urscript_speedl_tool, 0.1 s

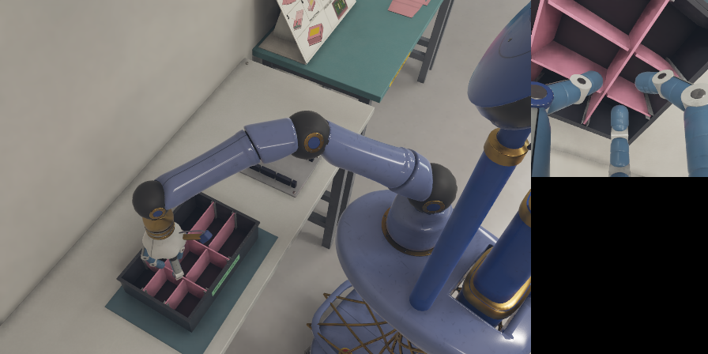R -213 1078 579, 1 100 -1, -49 0 -87, 34, tips 0 -26 147, 21 13 146, -21 12 147. Camera 1197, 0 79 61, 100 0 0

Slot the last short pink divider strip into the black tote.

speedl(in_tool([0.055, -0.051, -0.145, 0.00, 0.00, 0.00]), a=5)
rq_move(148)
set_thumb([0.000, 0.000, 0.000])
set_index([0.000, 0.000, 0.000])
set_middle([0.000, 0.000, 0.000])
